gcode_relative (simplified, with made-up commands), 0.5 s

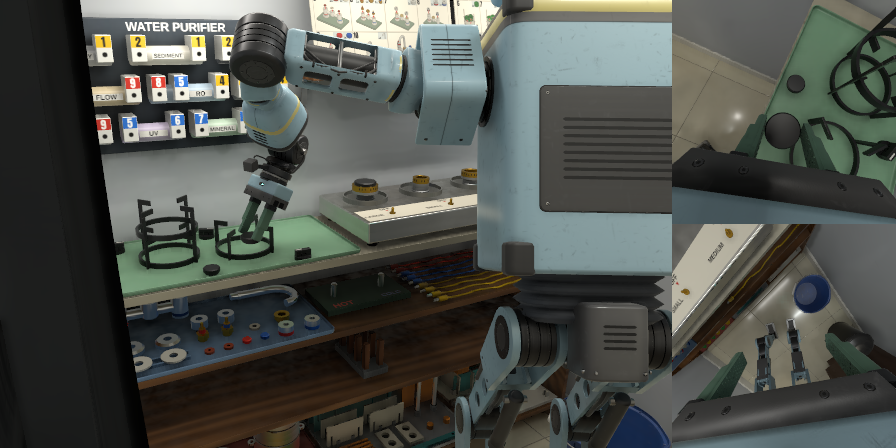R 310 -97 1053, 0 0 -100, 0 -100 0, 110. L 156 633 864, -32 38 -87, 77 64 0, 48. Base. Camera -1009 421 1287, 95 2 -33, 2 -100 1

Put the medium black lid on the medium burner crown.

T2 G91 G1 X77.4 Y-86.7 Z71.9 A0.0 B-0.4 C-21.9 S39.8
